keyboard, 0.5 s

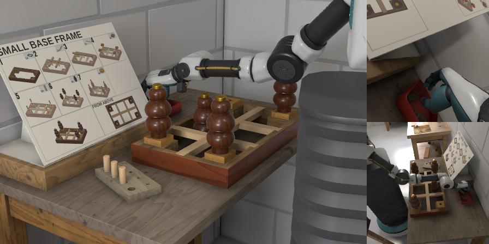R -104 515 1622, -24 88 41, -93 -33 17, 24, tips 15 27 124, 24 66 126, 6 66 125, -10 40 61, -22 40 56. Base. Camera 566, 0 34 94, 100 1 0

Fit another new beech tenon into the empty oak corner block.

> d3 r63 s6 z8 thumb -1 -4 0 index -1 4 -1 middle 0 3 0 ring 0 0 3 little 0 0 1
